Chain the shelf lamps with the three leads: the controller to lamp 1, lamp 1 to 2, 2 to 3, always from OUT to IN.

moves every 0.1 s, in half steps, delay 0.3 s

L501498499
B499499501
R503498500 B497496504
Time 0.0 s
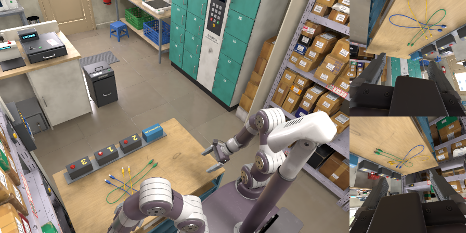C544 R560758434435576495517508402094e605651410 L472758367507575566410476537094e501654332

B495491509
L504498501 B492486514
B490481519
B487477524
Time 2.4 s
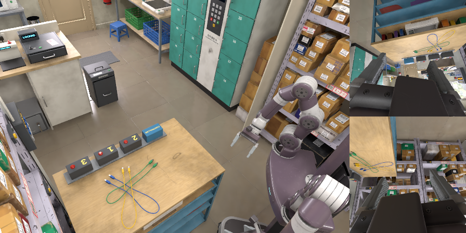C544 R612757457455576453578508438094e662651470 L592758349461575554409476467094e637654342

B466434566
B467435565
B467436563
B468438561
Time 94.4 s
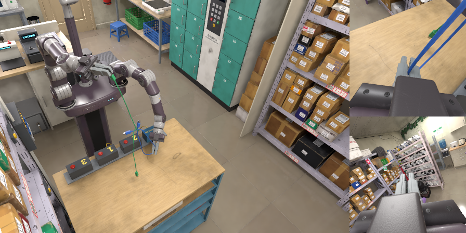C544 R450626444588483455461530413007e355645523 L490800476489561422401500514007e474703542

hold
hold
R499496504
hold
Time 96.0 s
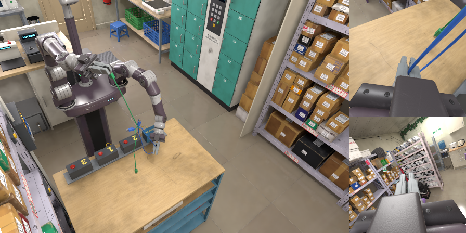C544 R449624444587483454460530413007e355645523 L491803477489562423401500514007e475705543

R494484500 L504508507
R493484498499502499500 L503508509501498499500
R493486498 L503510509
R492484500500502497500 L504510510503498500500
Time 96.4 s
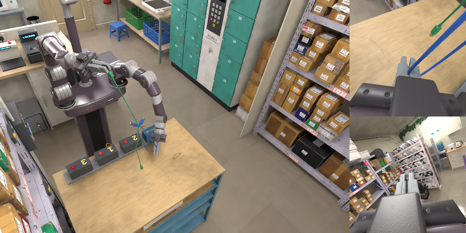C544 R448621443587482453459529414007e355645523 L493804478490564424401500513007e476706543

R490482498 L504512510
R499500504499500499500 L496496499500500500500
R500502506 L493496498
hold
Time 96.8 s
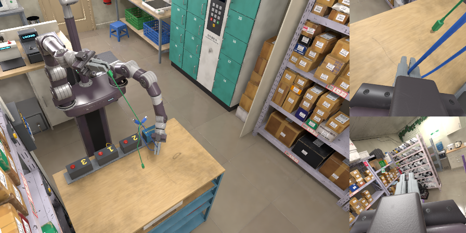C544 R447620442586483452458530414007e355645523 L494805479491565424401500512007e477706544

L499500501
hold
hold
hold
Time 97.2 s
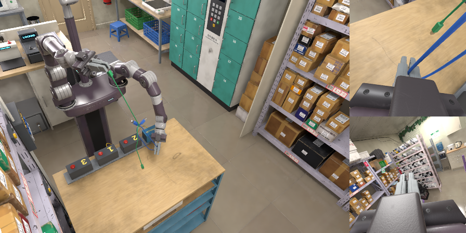C544 R448621443586482452459529414007e355645523 L493805479491565424401500513007e476706543

hold
hold
hold
hold
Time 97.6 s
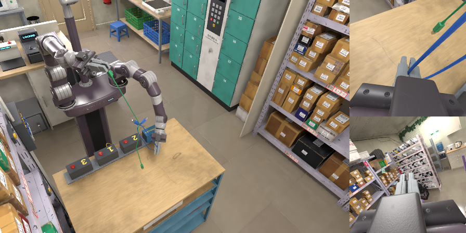C544 R448621443586482452459529414007e355645523 L493805479491565424401500513007e476706543

hold
hold
R486528491514504503500 L508470511500504492500
R476564481528508506500 L521438522497510483500
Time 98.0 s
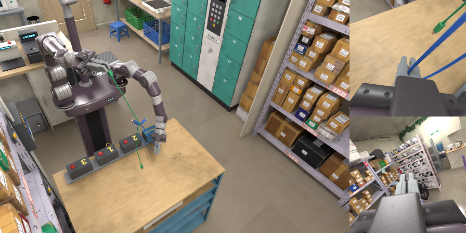C544 R448621443586482452459529414007e355645523 L493805479491565424401500513007e476706543

R469592474538510508500 L531412529495514474500
R466602474544510508500 L533402532495514472500
R465608473545512509500 L538396530495514469500
R465610473545516509500 L536396529493514467500
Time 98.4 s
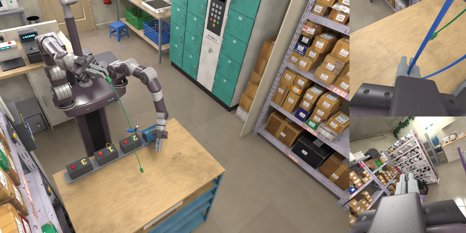C544 R444632439584493447454542422007e353645525 L497795483493564424402512518007e476697548

R465610473544518508500 L536396529493514467500
R462608475542520506500 L538396527495512466500
R459608478541524505500 L538394527495510466500
R458608480538526502500 L536394529494510465500
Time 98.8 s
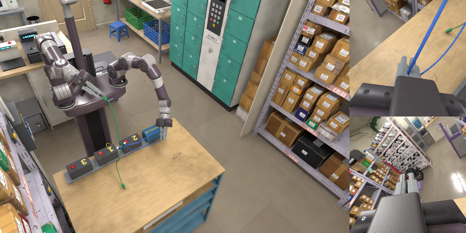C544 R437655433578516440444561444007e353645525 L505774489501562421410534526007e473681557

R458608482535528502500 L535394527494510465500
R458608482534530501500 L536394526494510465500
R458606482531534498500 L536394526495508463500
R458604482527534496500 L535396525495506463500
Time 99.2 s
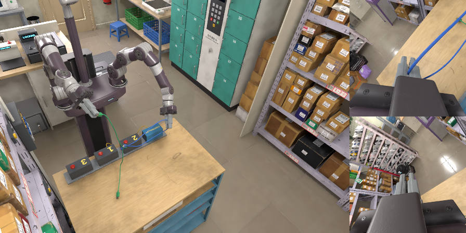C544 R429678428566536434435572474007e353645523 L513752495511557419424557530007e467668566

R462596487521532496500 L528402520495506466500
R466590491518528493500 L521410516495504469500
R469590494517526492500 L515410513493504470500
R470602498517528489500e507566490 L510400510493506467500e483484511
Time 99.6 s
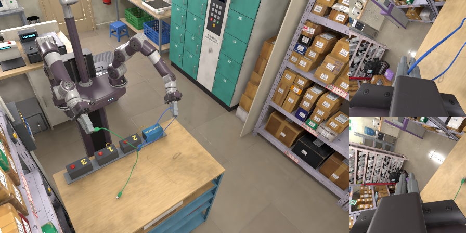C544 R422699424551548429435576504007e356646519 L521731500520551416443576532007e460660574

R476602501516528488500 L503396506493508467500
R483596505516524488500e510558490 L496408501496508470500e479484512
R489584505513518487500e512538486 L493414498496506473500e483486508
R494586508512516483500e516534482 L487412493495508472500e469480511
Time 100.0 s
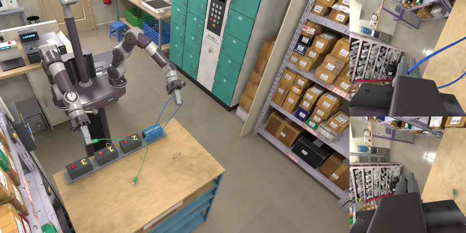C544 R417718422541553426444579525007e358658517 L523711502527542413463588530007e453654578

R498592516513516479500e516540482 L479404490493508470500e464482512
R503596520515516475500e516546482 L473398487492510469500e462484512
R504596521516514473500e516550482 L469396485493510467500e466486511
R508596523517512472500e517548478 L469396485492510466500e470488509
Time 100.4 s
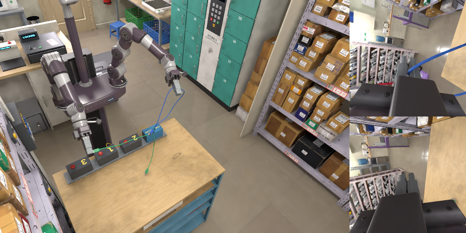C544 R416740424538556426460582541007e360667514 L520690500530531410487595528007e445650581

R510596524517510469500e522542468 L471398484491510467500e473492509
R511596526519508468500e528538457 L471398484491510467500
R511594526520506466500e531540451 L471400484492508466500
R511594526519506465500e531548448 L469398485491508464500
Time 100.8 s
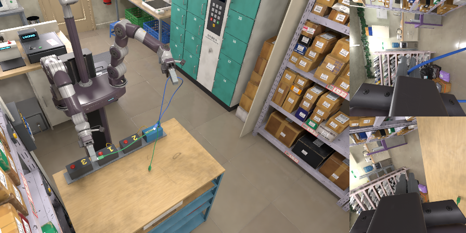C544 R417758428542556429478583552007e365676509 L515671497530520407509597524007e438647584

R510594524519506465500e528562451 L468398484489508466500
R507582521517504469500e518566461 L472408488491508470500e493504501
R505566517516502473500 L478426491492506477500e494496500
R503538511510502482500 L485452496495502486500
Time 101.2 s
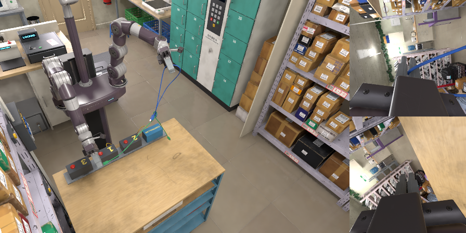C544 R421781433554554435502576565007e371687499 L508648493528506404537592516007e434646585

R500516506 L492480500497500494500
hold
L499498504
hold
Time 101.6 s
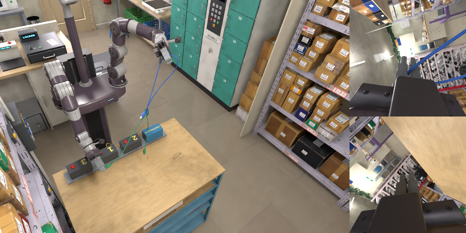C544 R422788435559551438511571569007e372695494 L506640492526501404545588513007e433646585

hold
hold
R497500500 L499496504
R496504499 L500492506499500499500
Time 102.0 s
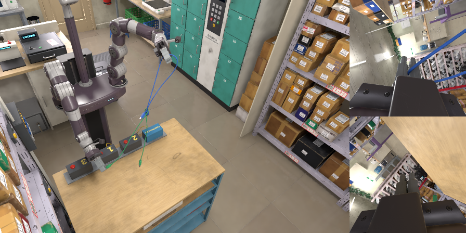C544 R422788435559551438511571569007e372695494 L506640492526501403545589513007e433646585

R493506498 L503490509
R492506497 L503488509499498499500
R492508497 L503488509
R493510498503502500500 L501488507499498499500
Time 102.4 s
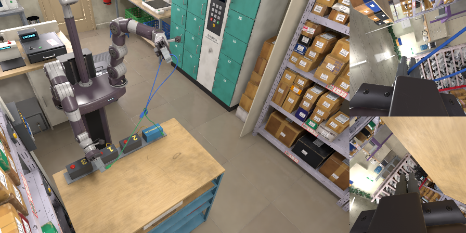C544 R421789434559551438511571569007e372696493 L506639492526500403545588512007e433646585

R493510498 L504488507
R493508496 L504486507
R493508496 L503486509499498499500
R492510497 L503486509
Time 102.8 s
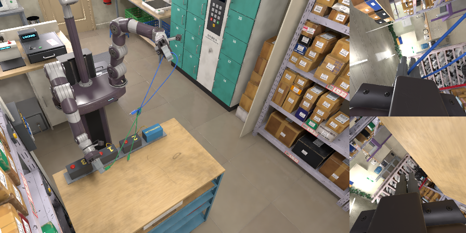C544 R420791434559552438511571570007e372697492 L507637493528499404546588512007e433646585

R490510498 L503486511499498499500
R492512497 L503486511
R493508496501500501500 L503488509
R492508497 L504486507499498499500
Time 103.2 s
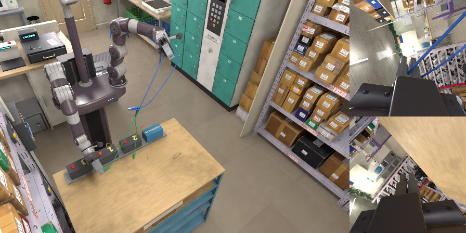C544 R419793433559552438511570570007e372699491 L508635494529498404546588512007e433646585

R492508497 L504486507
R493510496501502501500 L503486509499498499500
R494508497 L503490509
R494506497 L503490509499498499500
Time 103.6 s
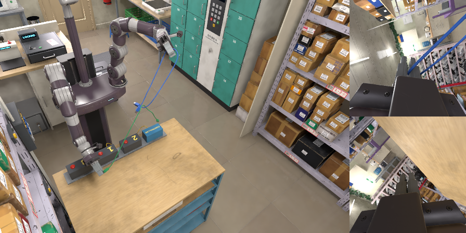C544 R418795432559553439511570571007e371700490 L510632496530497405547587512007e434646585

R494506497 L503490509
R494506497501500499500 L503488509499498499500
R493508498 L504488507
R493508498 L504488507499498499500
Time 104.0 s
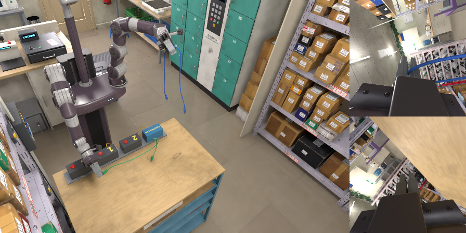C544 R417797431558553439511570571007e371702489 L511630497531496405547587512007e434646586

R494506497 L504490507
R494506497 L503488509499498499500
R493508498 L503488509499498499500
R493508498 L501488507499498499500
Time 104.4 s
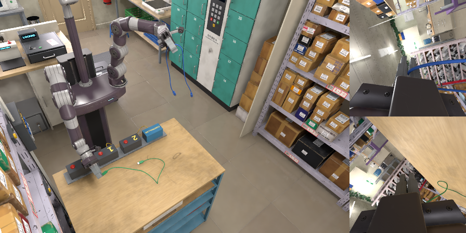C544 R416799430559553439511569571007e371703487 L512628498532495405548587512007e435646585

R494506497503500500500 L501488507499498499500
R494506497 L503488509
R492508497 L503488509499498499500
R493508498 L503488509
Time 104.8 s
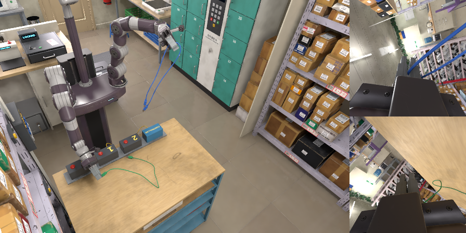C544 R415801429559554439511569572007e370705486 L513626499533494406549587512007e435646586

R494508497 L503488509499498499500
R494506497 L503488509
R494506497501502499500 L504488507499498499500
R493506498 L504488507
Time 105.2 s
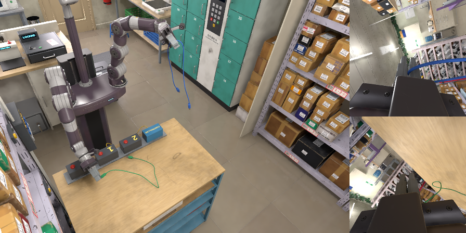C544 R414803428559554440511568572007e370707485 L514624501534493406549586512007e435646586

R493508498 L503488509499498499500
R494508497 L503488509
R493506496 L503488509499498499500
R492506497 L503490509
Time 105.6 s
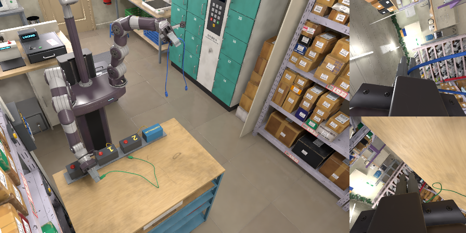C544 R413805428558555440512567573007e369708484 L515622502535493407550586512007e436646586

R493508498 L503488509499498499500
R496508499503500500500 L503488509
R494508497 L504488507499498499500
R493508498 L504488507
